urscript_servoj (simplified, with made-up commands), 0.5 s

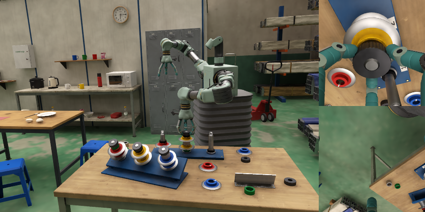R joints -28 133 56 112 -85 111 107, 373 -257 463, 0 0 -100, 0 100 0, 142, tips 0 -82 147, 71 41 147, -71 41 147. L joints 81 72 -93 135 -132 101 -64, 333 322 148, 0 0 -100, -12 -99 0, 44, tips 0 30 146, 26 -15 146, -26 -15 146. Torso joints 441. Base. Camera 595 1781 647, -7 -97 -21, -100 8 -5
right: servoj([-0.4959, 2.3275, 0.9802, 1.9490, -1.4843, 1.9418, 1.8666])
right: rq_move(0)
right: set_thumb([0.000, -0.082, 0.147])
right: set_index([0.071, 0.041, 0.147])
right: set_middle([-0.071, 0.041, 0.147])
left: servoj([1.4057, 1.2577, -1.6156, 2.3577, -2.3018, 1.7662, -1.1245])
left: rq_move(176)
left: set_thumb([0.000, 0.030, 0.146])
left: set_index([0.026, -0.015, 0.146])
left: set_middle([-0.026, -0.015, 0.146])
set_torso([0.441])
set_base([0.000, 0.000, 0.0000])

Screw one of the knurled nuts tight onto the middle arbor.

right: servoj([-0.4963, 2.3263, 0.9805, 1.9512, -1.4845, 1.9407, 1.8684])
left: servoj([1.5240, 1.2580, -1.7566, 2.3630, -2.2687, 1.7008, -2.3446])
left: rq_move(203)
left: set_thumb([0.000, 0.009, 0.137])
left: set_index([-0.001, 0.001, 0.132])
left: set_middle([0.000, 0.000, 0.132])
set_base([0.000, 0.000, 0.0003])
